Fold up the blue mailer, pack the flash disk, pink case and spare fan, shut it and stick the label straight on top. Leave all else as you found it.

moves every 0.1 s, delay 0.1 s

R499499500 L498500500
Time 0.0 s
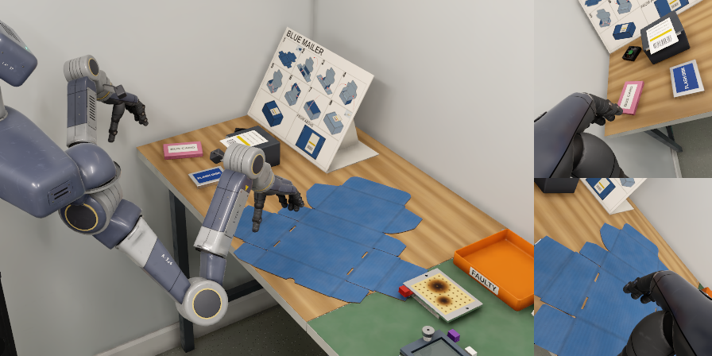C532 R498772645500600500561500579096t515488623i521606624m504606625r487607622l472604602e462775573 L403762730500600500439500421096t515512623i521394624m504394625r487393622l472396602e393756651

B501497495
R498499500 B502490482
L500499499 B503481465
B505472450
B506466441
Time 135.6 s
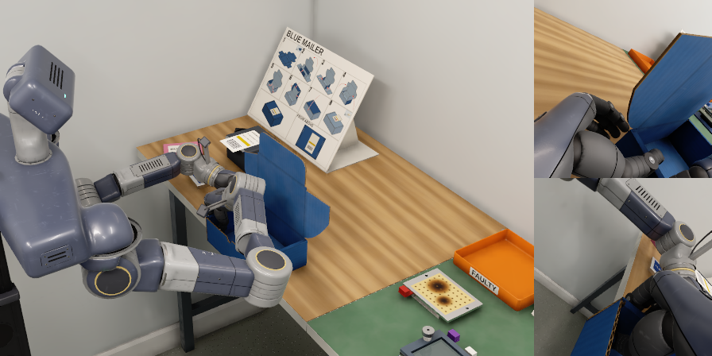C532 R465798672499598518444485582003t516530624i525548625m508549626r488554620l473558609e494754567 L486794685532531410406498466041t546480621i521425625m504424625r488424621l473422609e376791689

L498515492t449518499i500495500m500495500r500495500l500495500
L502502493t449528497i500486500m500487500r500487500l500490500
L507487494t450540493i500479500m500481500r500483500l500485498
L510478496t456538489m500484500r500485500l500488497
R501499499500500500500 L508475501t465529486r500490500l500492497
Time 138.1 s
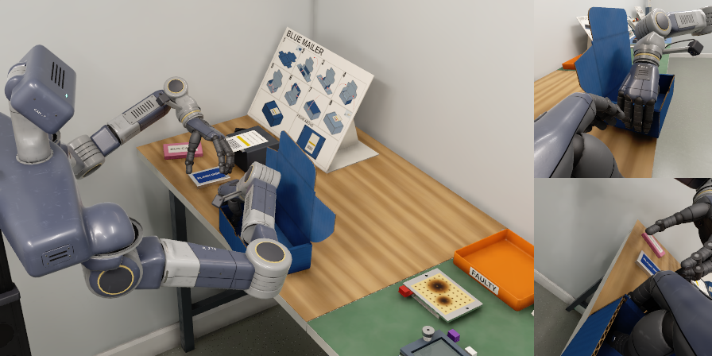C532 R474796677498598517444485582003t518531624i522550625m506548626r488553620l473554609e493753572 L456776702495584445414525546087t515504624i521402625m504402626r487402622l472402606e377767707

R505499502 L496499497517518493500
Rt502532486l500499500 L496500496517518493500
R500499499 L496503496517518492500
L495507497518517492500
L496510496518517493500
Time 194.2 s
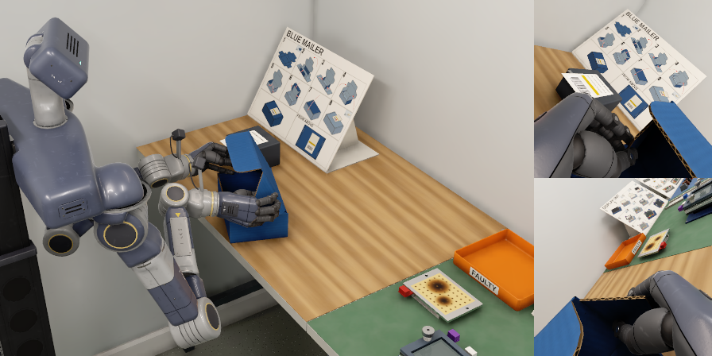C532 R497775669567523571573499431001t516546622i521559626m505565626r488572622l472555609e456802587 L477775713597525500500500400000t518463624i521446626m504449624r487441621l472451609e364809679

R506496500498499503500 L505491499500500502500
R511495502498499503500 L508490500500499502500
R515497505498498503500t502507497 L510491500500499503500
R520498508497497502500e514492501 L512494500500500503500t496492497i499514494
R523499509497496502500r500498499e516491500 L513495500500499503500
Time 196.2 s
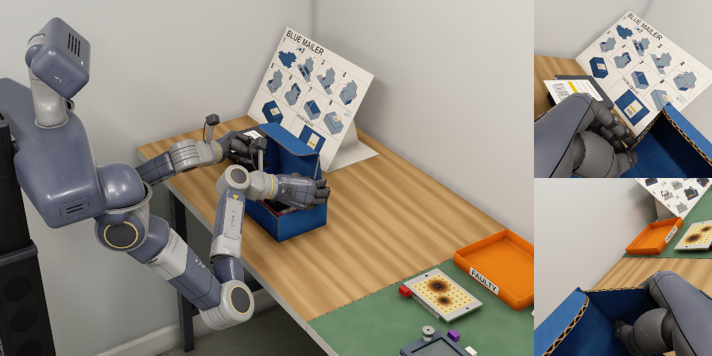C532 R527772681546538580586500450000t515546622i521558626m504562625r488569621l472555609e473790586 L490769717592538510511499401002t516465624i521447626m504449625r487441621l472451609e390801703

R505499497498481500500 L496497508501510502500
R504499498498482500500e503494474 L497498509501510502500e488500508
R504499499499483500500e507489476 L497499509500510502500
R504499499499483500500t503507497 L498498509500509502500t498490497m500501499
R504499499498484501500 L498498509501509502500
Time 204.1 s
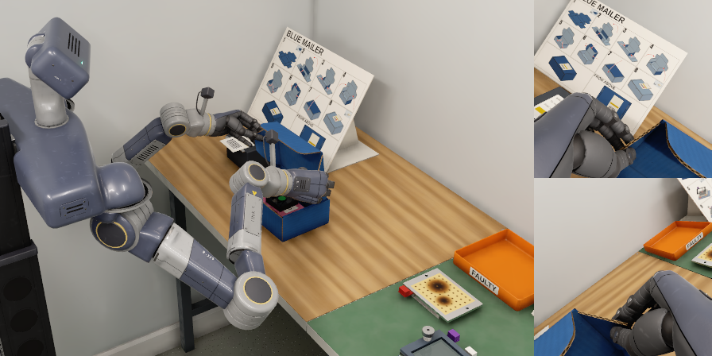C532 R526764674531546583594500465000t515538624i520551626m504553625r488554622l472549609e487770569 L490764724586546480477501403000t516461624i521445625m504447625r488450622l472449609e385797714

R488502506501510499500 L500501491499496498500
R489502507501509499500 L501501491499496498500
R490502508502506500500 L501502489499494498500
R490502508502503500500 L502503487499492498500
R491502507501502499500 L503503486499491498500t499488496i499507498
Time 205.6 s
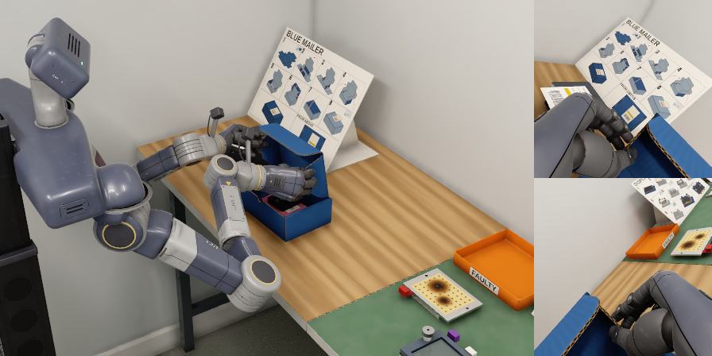C532 R519765679551537578584500445002t517538624i521557627m504554625r488550620l472549609e488773585 L493765716591538515516500401004t517462624i521442625m504444626r488452621l472449609e397797706

R495503505500494500500 L503502494500500500500
R495505504500493500500 L501504492500497499500
R491509502500494500500 L497509489
R486512499501495500500 L493513488500501498500
R484516497502496499500 L491516488500502497500t497489496m500510496
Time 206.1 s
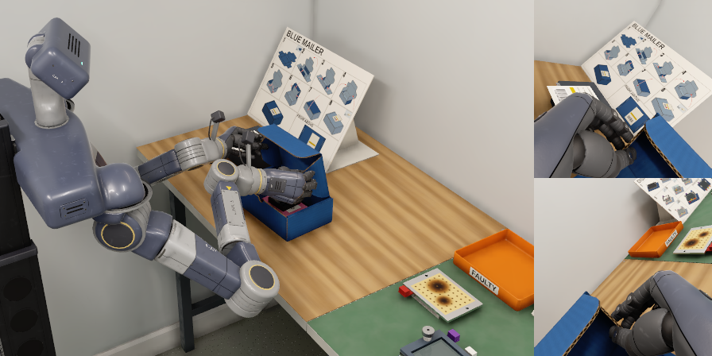C532 R519766678548536580586500448002t516538624i522557627m504554625r488550620l472549609e487775582 L492766715591537520521501402003t516461624i521442625m504444627r488452621l472449609e397797705

R485518497503497498500e484519487 L491519490500503496500
R488518497503497498500e479524490 L491519491500502496500
R490518498502498499500e476526491 L492518493500501496500t501489496
R492517498502498499500e476522492 L494516495500501496500
R494514499502498499500t503512496i497484494m500498499e480517491 L495514497500501497500
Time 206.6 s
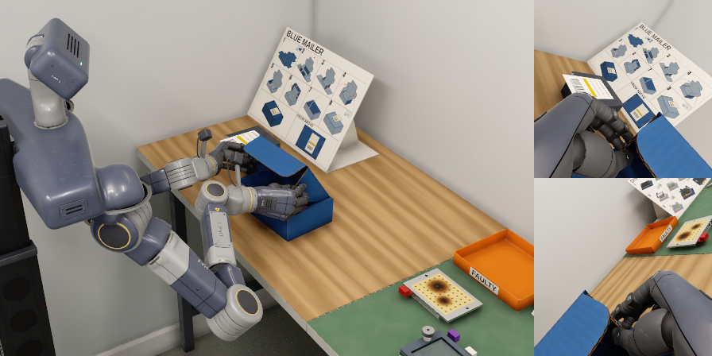C532 R514774674549528582586500448002t513538624i523557627m504554625r488550620l472549609e477786575 L486774712593529521522501402002t513461624i522443625m504444627r488452621l472449609e386804698

R495509501501498500500 L497509498
R496505503 Lt503489496
hold
Rt505512496l497501500 Lt504488496l497499500
Rt503509497i499488496l497500500 Lt504486495i499509497m501509495
Rt501503499i499496499m500499500l499500500 Lt504483494i499510496m501510495r500501499
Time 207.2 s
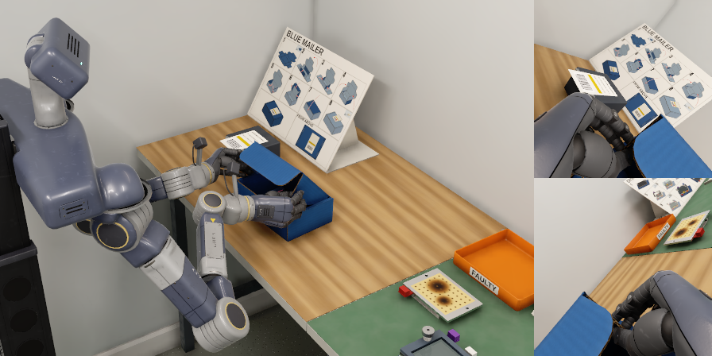C532 R513776673550525583586500448002t513538624i522556627m504554625r488550620l474549609e471791573 L485777711594525521522501402002t514461624i522444625m504445627r488452621l474449609e381806696

Rt499499500i500501500m500501500r500501500 Ll496499501
Rt499498500i499502500m500502500r500503500l500502500 Lt504483494i499510496
Rt499497500i500503500m500504500r500504500l501502500
Rt500496500i500503499m500505500r500505500l500503500
Rt501489500i500512499m500511500r500511501l497524501 L500503498
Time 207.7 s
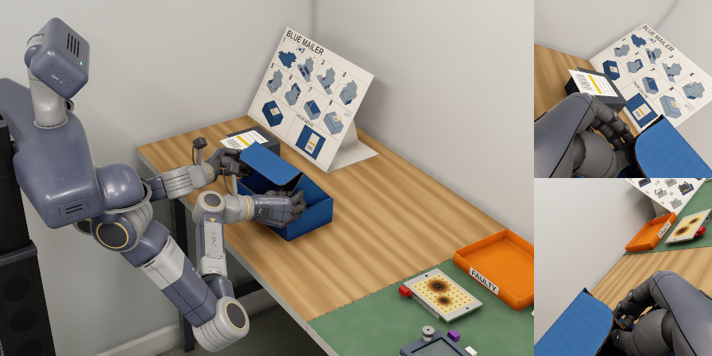C532 R512777674549526584586500450010t513534624i522562628m504558625r488554620l476551609e471791573 L485776711594525521522501402001t514461624i522444625m504445627r488453620l474449609e381806696

Rt502482500i500520496m500518500r500522501l496532499
Rt502481500i499520496r500518501l498532498 Lt505484494m500511494l495498500
Rt501488500i499512498m500512500l500518497
Ri499502501m500509500r500508500l500504500
Rm500505500r500506500l499497501 L500503499499501500500
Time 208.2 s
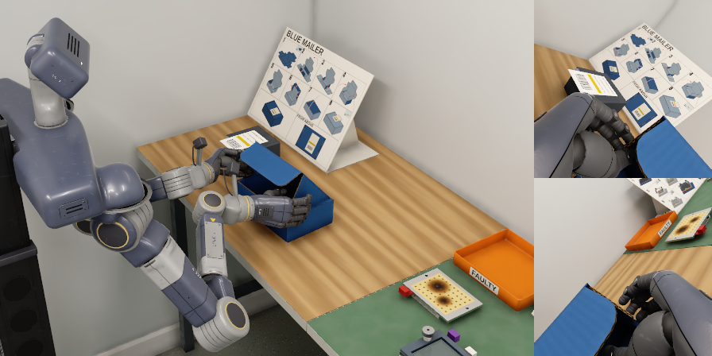C532 R512777674548526584587500450052t515514624i521583624m504579625r488576622l473587608e471791573 L485777711594525521522501402000t515460624i522445625m503446626r488453620l473449609e381806696

Ri500497501m500501500
Rr500502500
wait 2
R498499497 Lt505484494l495499501
R487497482
R478495468499499500500e485503471
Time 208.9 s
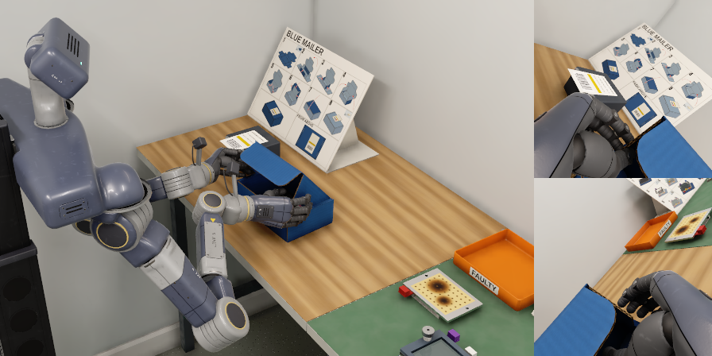C532 R512777674548526584587500450052t515513624i521580625m504580625r488581622l472583609e471791573 L485777711595525521521500402000t515461624i522445625m503446626r488453620l473449609e381806695

R484492470494494500500e496489465 L499503498499500501500
R495490479487488500500 L499503498499499501500l494498501
R502488485483484501500 L499504498500498501500
R504487487482482501500 L499504499500498500500
R504487488481482501500e521447468 L499504499499498500500
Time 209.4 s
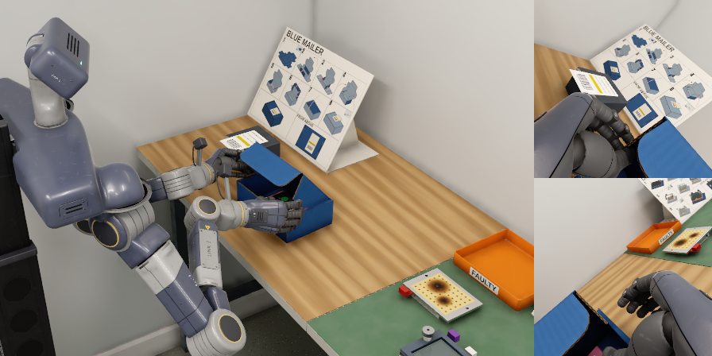C532 R506773660532543584595493468052t515513624i521580625m504580625r488581622l472583609e473778551 L485777711594525523524501403000t516460624i522445624m503447626r488453620l473449609e381806695

R505487489481483501500e520440471 L499504499499498501500
R505487490481482501500 L499504499m502510495l492499500
R504487492481482502500
R503485496481483502500
R502483500481483501500
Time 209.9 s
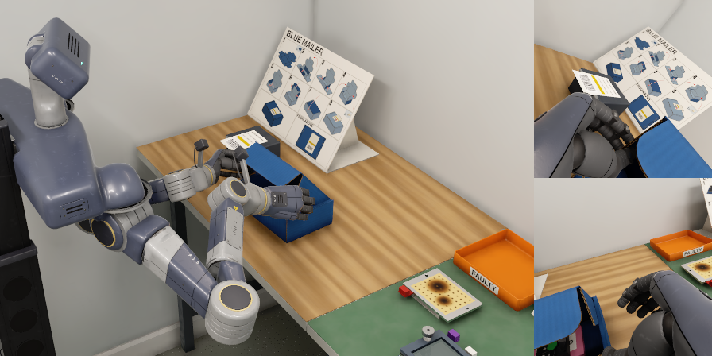C532 R508767654504572569599490505052t515513624i521580625m504580625r488581622l472583609e481743540 L485777711593525525526501403000t516460624i522446624m504447626r488453620l474448609e383805696

R500481508481483501500 Lm501509495l491499501
R499479515481484501500
R498478519480484500500e519467534
R497478519480484500500e521484542
R496479519480484500500e522496548 L499503499499500500500
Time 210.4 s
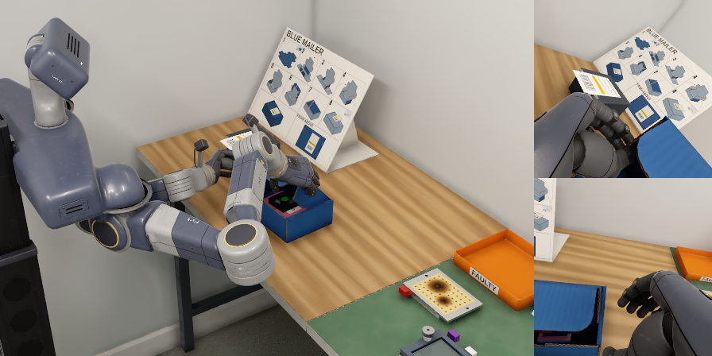C532 R508758658488591540594497535052t515513624i521580625m504580625r488581622l472583609e487723550 L484777711593525525526501403000t517460624i522446624m505447626r488453620l474448609e383805696

R496481520480484500500e519495552 Ll489499501
R495488525482486501500e513488552
R494496530484489501500
R493509536487492500500
R493521541489495500500
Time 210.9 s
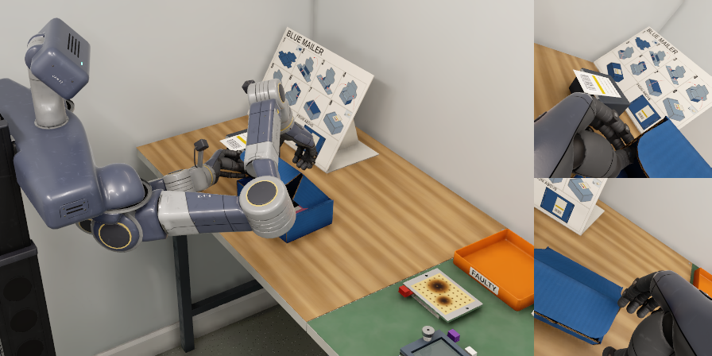C532 R506751672480598499580517558052t515513624i521580625m504580625r488581622l472583609e496717584 L484777711593525525526501403000t517460624i522446624m505447626r488453620l474448609e383806696

R496528540491498500500
R498527536493498499500
R499517521 L499503499t502484494l488498500
Re499499507
hold
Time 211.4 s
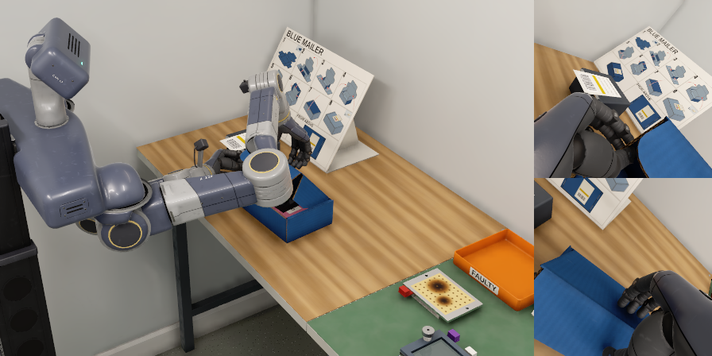C532 R504763689481597485577525559052t515513624i521580625m504580625r488581622l472583609e495719602 L484777711593525525526500403000t517460624i522446624m505447625r488453620l473447609e383805696

hold
R499500499500500500500
hold
L499500500500500500500
hold
Lt502485494l491501500
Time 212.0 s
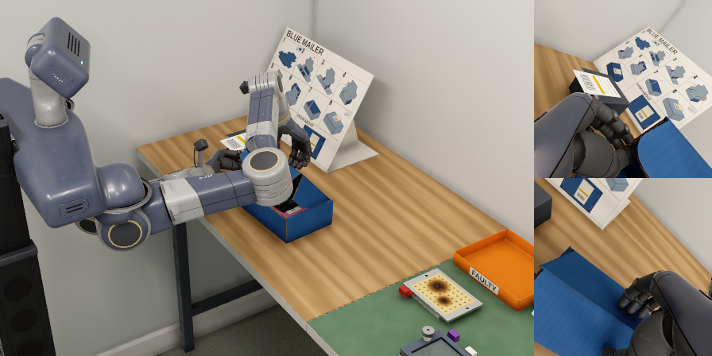C532 R504762688481597485577524559052t515513624i521580625m504580625r488581622l472583609e495719602 L484777711593525525526501403000t516460624i522446624m505447625r488453620l472446609e383805696

hold
L499499500l493501500
hold
L499500499
Li499507497l496501500
Li499508497l504503500
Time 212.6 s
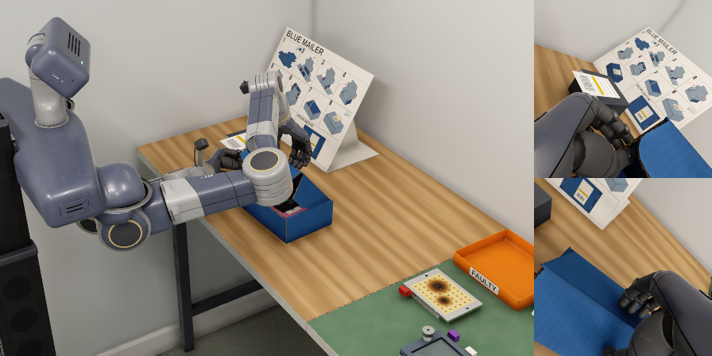C532 R504762688481597485577524559052t515513624i521580625m504580625r488581622l472583609e495719602 L485776711593525525526501403000t516460624i521446624m505447625r488453620l469446609e383805696

L499499500
hold
hold
hold
R499502499501501499500 Lt501490496i499504498m500506497
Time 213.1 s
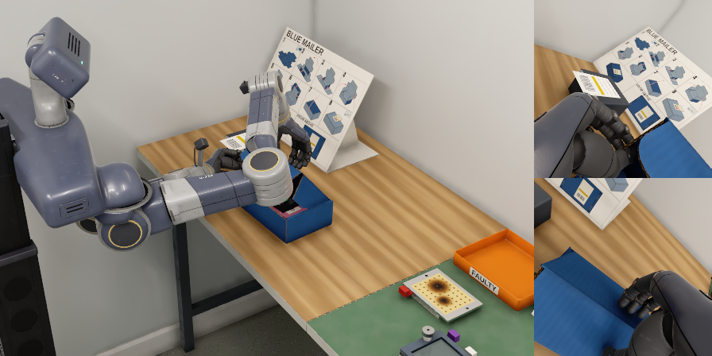C532 R504762688481597485577524559052t515513624i521580625m504580625r488581622l472583609e495719602 L485776711593525525526501403000t516460624i521446624m505447625r488453620l473449609e383805696

R499504498502501498500 Lt500498500i500501500m500501500
R500505498502501497500 Lt500501500i500499500m500499500r500499500l500498500
R500506498502501497500 Lt501502500i500497500m500497500r500497500l500497500
R500507497502501497500 Lt501503500i500496500m500496500r500496500l500495500
R499506497502501498500 Lt500506500i500493501m500492500r500492500l499492500
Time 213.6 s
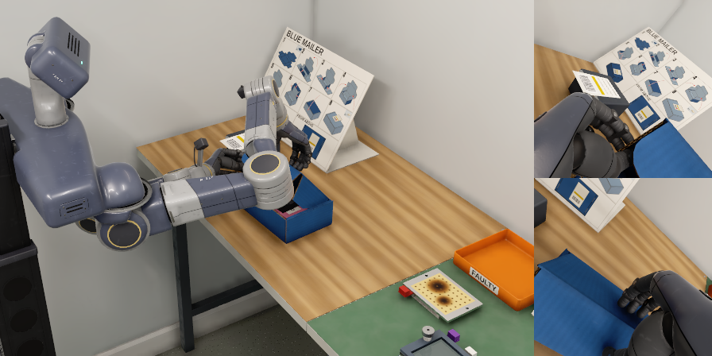C532 R505765688486598490579517558053t515513624i521580625m504581625r488581622l472583609e496720599 L484776711593525525526501403005t516463624i521443624m504444626r488451620l473446609e383805696

R500504498 Lt499514500i500485501m500488499r500483501l500480500
Rt500501500 L497500498t499513500m500488499l500482500
L485502493m500490500r500484501l500488500
L473503488499500500500t500504500l500495500
L469499491499501500500t500502500i500499500
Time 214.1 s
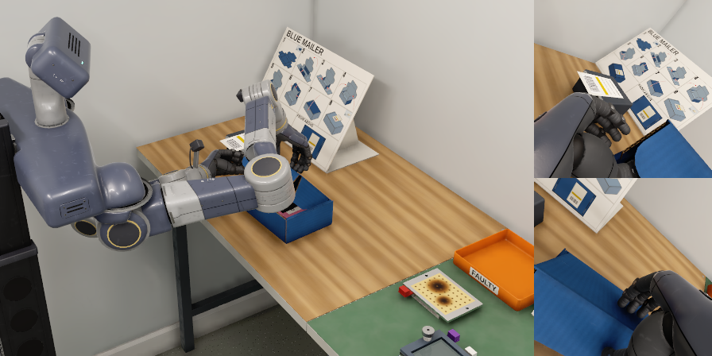C532 R505765688487599491580516558053t516512625i521580625m504581625r488581622l472583609e496720598 L479777708593526525526500403035t515478624i521428625m504428625r488429621l473426610e377807691

R498502498501500498500t499502500 L471495497500504500500
R496509496505500492500 L474492508500508501500
R493516494509501487500 L475489518500510501500
R493519494510501486500e503506482 L476487523500511499500
R495520496509500487500e502506487 L478488523500511499500
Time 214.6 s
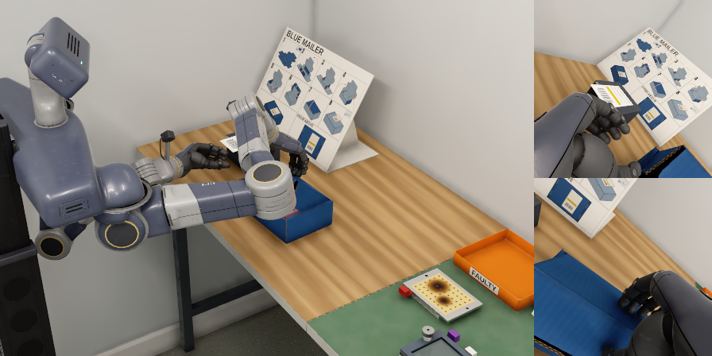C532 R503771686503600502581496558053t516513625i521580625m504581625r488581622l472583609e497722592 L464773714596527510511499401036t515479624i521428625m504427625r488427621l473425610e358808669

R496517497508499489500t498502499m499499499 L486491514501507499500
R496514497507500490500
R495512495507500491500m500499500 L500500500
R494511494507500491500
R495507496504500494500t499502500
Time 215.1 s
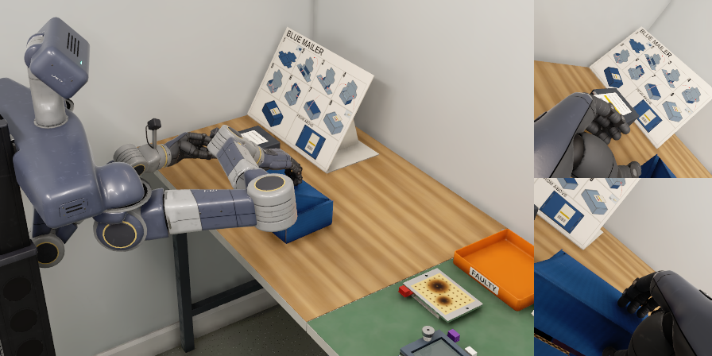C532 R502777685520597515578475557053t515513624i521581625m504581625r488581622l472583609e498725589 L461770717597526505505500400036t515479624i521428625m504427625r488427621l473425610e357808664

hold
Rt499502501
Rm500497500
R499501499501500499500t499497501i500504500m500502500r500505500l500504500
R498504497505500493500t499495500i500505500m500503500l501503501e500503499
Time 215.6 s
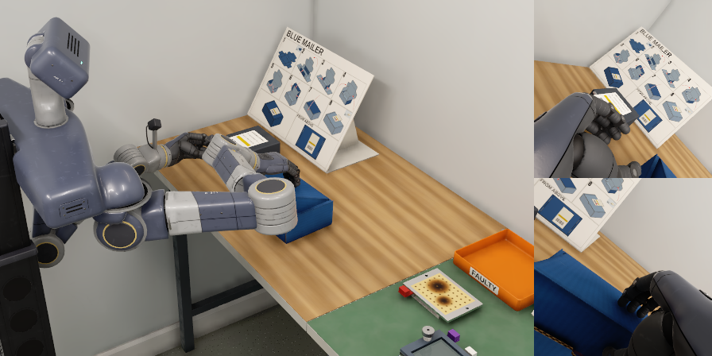C532 R501778685524595517577470556054t514513625i521582625m504582625r488582622l472584609e498727588 L461770717597526505505500400036t515479624i521428625m504427625r488427621l473425610e357808664

R496507495510501487500t500495500m500504500
R495507494512501484500l500501500
R495506495510500486500m500501500
R496502497501500499500t501499500i500499500
R499500499491500512500l500501500e500486497
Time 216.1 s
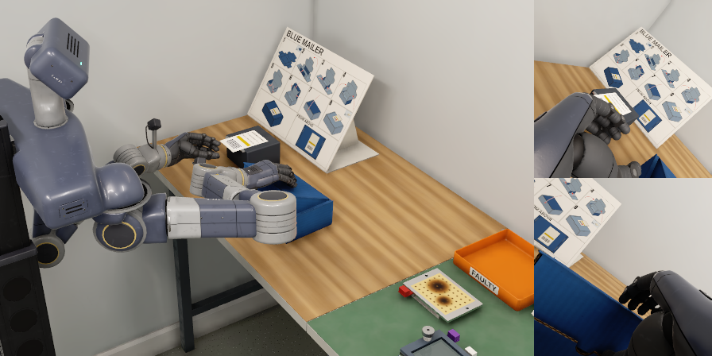C532 R500780683541586530570449550062t514509625i521587625m504587625r488586622l472588609e498733588 L461770717597526505505500400036t515479624i521428625m504427625r488427621l473425610e357808665

R500497500487500518500m500499500
R499496499486500519500m500499500
R498499499487500519500
R497503499487500519500t500501500m500498500e499492506
R498506499487500519500m500497500
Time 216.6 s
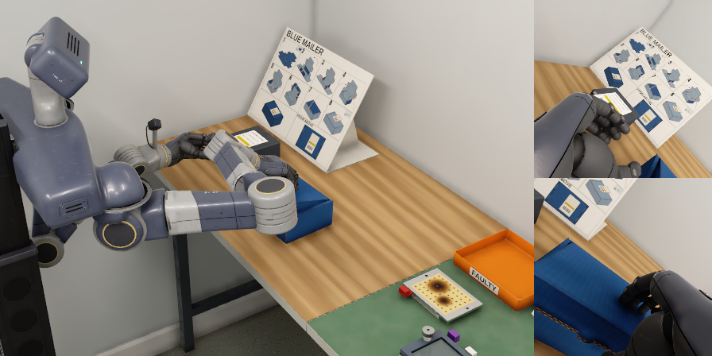C532 R499780682512599509581485557064t515508625i521586625m504588625r488586622l472588609e498726588 L461771717597526505505500400036t515479624i521428625m504427625r488427621l473425610e357807664

R499507500488500517500m500496500
R498508500491500513500m500495500
R498508499495500508500
R498507499498500503500
R498505499m500501500
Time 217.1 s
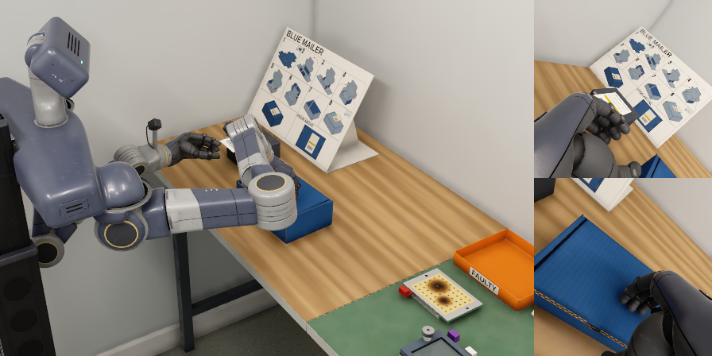C532 R498783681489599493581513558062t515508625i521586625m504584625r487586622l473588609e498727592 L461770717597526505505500400036t515479624i521428625m504427625r488427621l473425610e357807664

hold
Rm500502500
hold
Ri500498500
hold
Ri500498501
R500502498t500495500i500503501m500506500r500505500l500503499
R505487491499498501500i500504501m500508500r500506500l500504499e499490491
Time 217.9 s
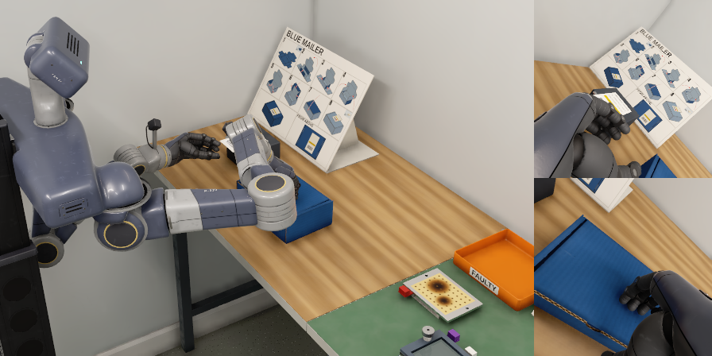C532 R498783682490599493581512558062t515508625i521586625m504585625r487586622l473588609e498727592 L461770717597526505505500400036t515479624i521428625m504427625r488427621l473425610e357807664

R513470484501494500500i500505500m500505500
R521466479504487497500m500501500l500502499
R526473474506481496500
R528478472507478495500t500499500e494510452
R530479472507478495500e492514457
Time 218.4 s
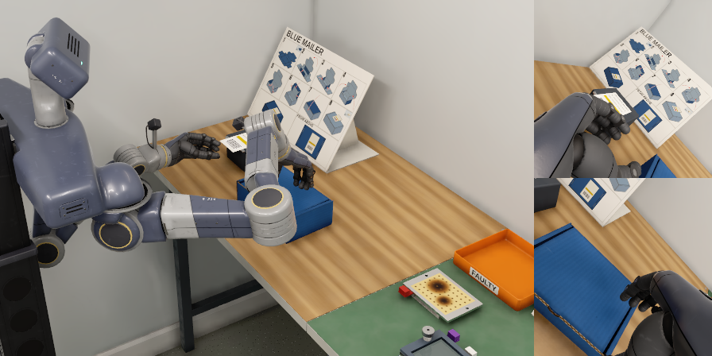C532 R508770671494600498566506575073t515504625i521591626m504591625r487591622l473590609e497725577 L461770717597526505505500400036t515479624i521428625m504427625r488427621l473425610e357808664

R530479472507478495500i500499500e491519463
R530479472507477495500e491521471
R530479472507477495500e493521480
R528480474507479495500e496518490
R517488484504487496500e498511496
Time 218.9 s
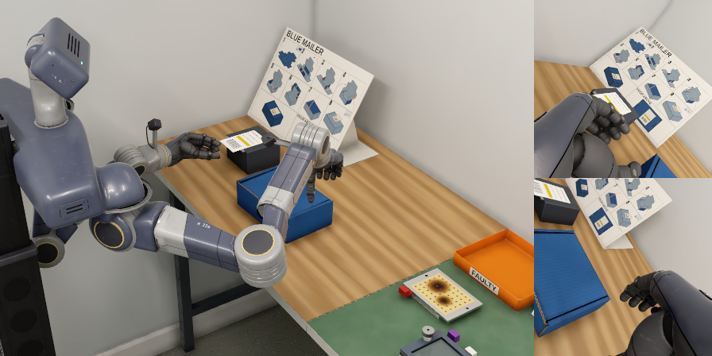C532 R526758656502599511529489595073t515503625i521590626m504591625r487591622l473589609e492734558 L461770717597526505505500400036t515479624i521428625m504427625r488427621l473425610e357808664

Re500503500
hold
R498499501500500500500
hold
L498499501502499501500
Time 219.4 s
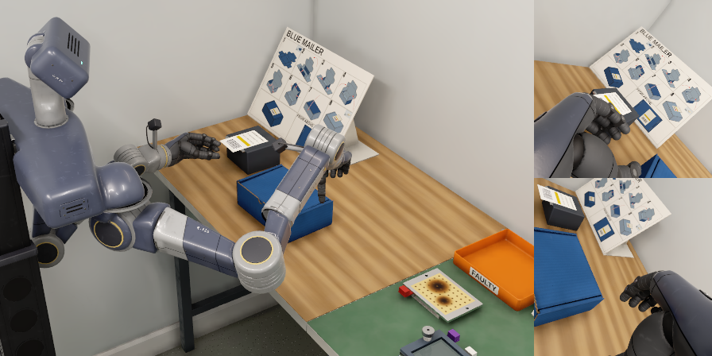C532 R529757654503599514521486597073t515503625i521590626m504591625r487591622l473589609e492737557 L461770717597526505505500400036t515479624i521428625m504427625r488427621l473425610e357808664

L497500505510498506500
L496502509518497510500
R498499501 L495502511522496512500
L494502511523496513500
L494502512523496513500
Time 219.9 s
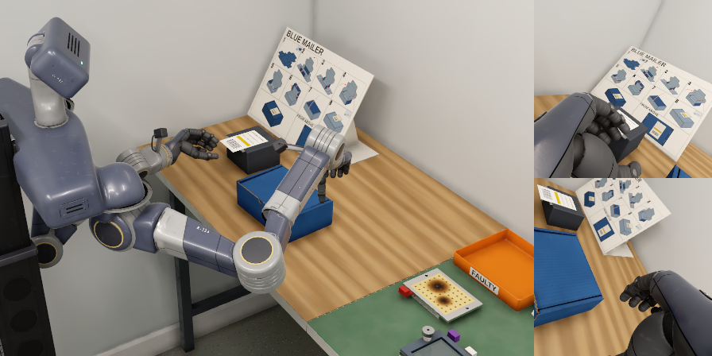C532 R529757654503599514521486597073t515503625i521590626m504591625r487591622l473589609e492737557 L459772722590539521508533406036t515479624i521428625m504427625r488427621l473425610e356807663

L495503511522496513500
L495503511522496513500
L495503511523496512500
L496504511523496512500
L496504510522496512500
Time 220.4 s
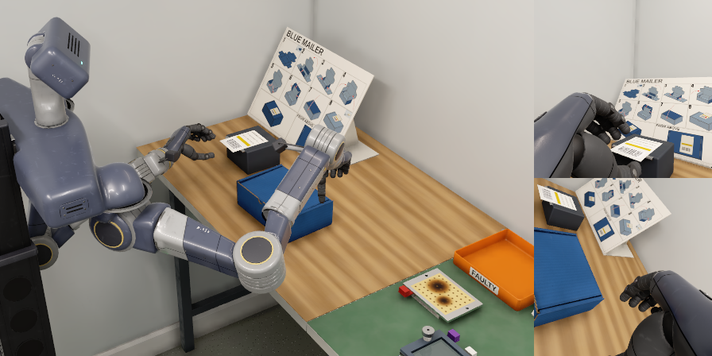C532 R529757654503599514521486597073t515503625i521590626m504591625r487591622l473589609e492737557 L457774729578545544502568427036t515479624i521428625m504427625r488427621l473425610e354806660

L497504510522496512500
L498505510523496513500
L498509515523496513500
L499514521523496513500
L503520525523496513500
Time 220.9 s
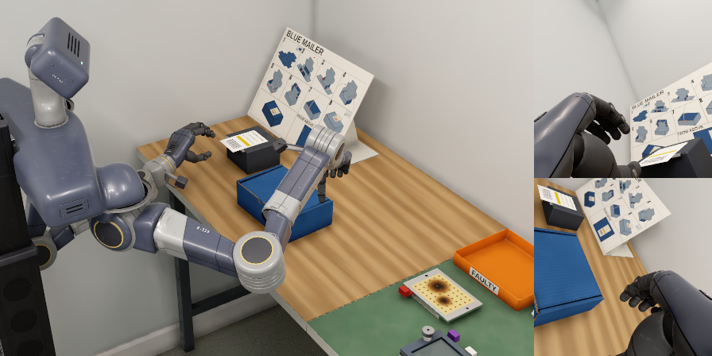C532 R529757654503599514521486597073t515503625i521590626m504591625r487591622l473589609e492737557 L455778738561537570484592466036t515479624i521428625m504427625r488427621l473425610e353806659

L506522524521497512500
L504513514513498507500
hold
L498499500
hold
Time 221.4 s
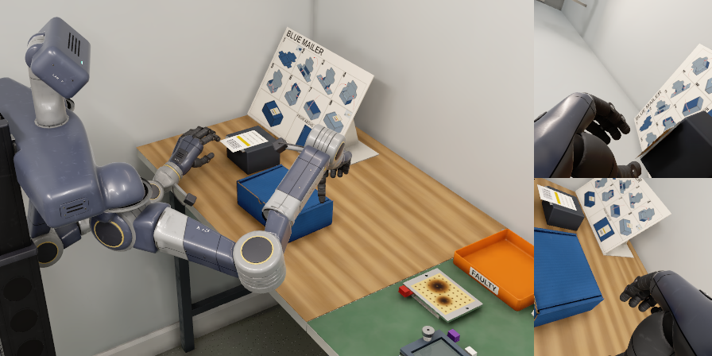C532 R529757654503599514521486597073t515503625i521590626m504591625r487591622l473589609e492737557 L457784745555529578474595484036t515479624i521428625m504427625r488427621l473425610e354807664

L501500501
L511504508
L521508516
L521508516
L516504511
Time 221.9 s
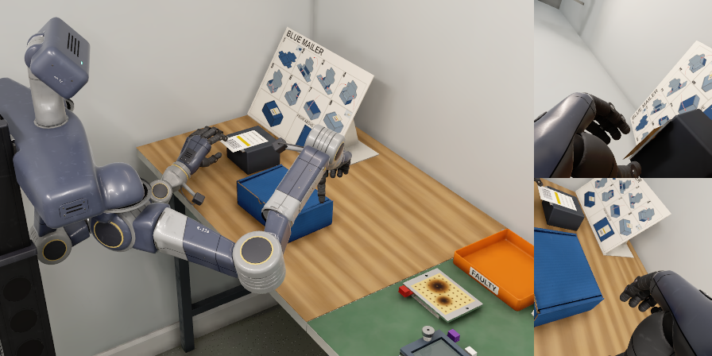C532 R529757654503599514521486597073t515503625i521590626m504591625r487591622l473589609e492737557 L465787750555529579474595484036t515479624i521428625m504427625r488427621l473425610e360809671

L510501506
L505500503
hold
L500499501
hold
